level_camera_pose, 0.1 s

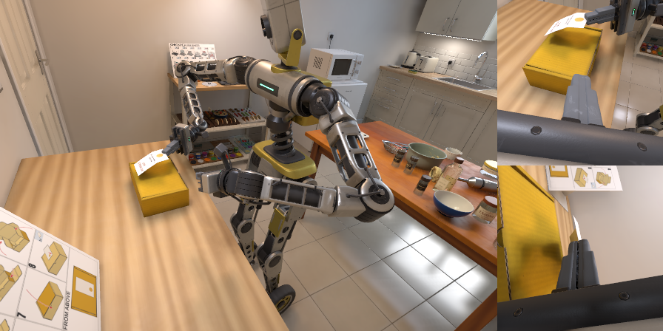R -248 473 808, -39 11 -91, -12 -99 -7, 0. L -97 436 624, -64 39 66, 75 16 64, 0. Base. Camera 1466, 5 53 85, 100 -10 0
R438618452461511409488401493000 L476609406436539566575516564000 B500500500

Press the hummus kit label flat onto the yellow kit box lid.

R438621453460511409488401493000 L470608411443536574575486565000
